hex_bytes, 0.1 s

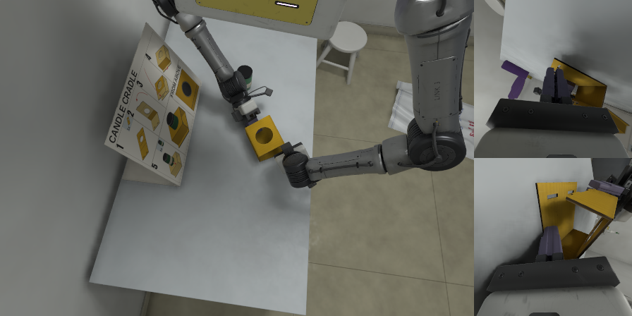R 85 941 535, 48 56 -68, 32 -83 -46, 0. L 186 915 445, -1 70 71, -88 33 -35, 2. Base. Camera 955, 2 91 41, 100 -2 0

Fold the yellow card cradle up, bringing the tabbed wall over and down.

800800800800800800FFF7E27EE7E18997F7771FFF800800800
